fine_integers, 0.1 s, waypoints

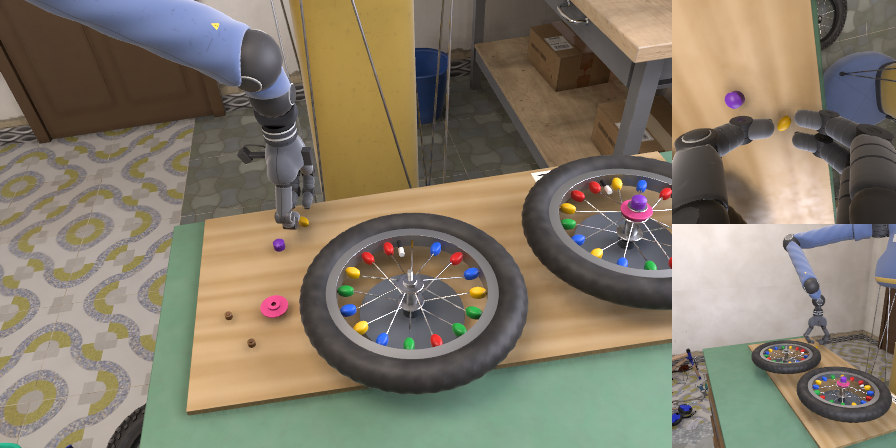R 478 -278 41, 0 1 -100, -92 39 0, 22, tips 0 -23 158, 15 21 160, -15 21 160. Camera 1359 -313 789, -74 9 -67, 22 97 -11
47845,-27782,4132,-17270,26189,54,2181,0,-2305,15817,1517,2121,15965,-1517,2131,15963

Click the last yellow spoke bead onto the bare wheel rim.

47850,-27773,2532,-17274,26176,53,2186,0,-2351,15814,1517,2248,15893,-1517,2102,15948
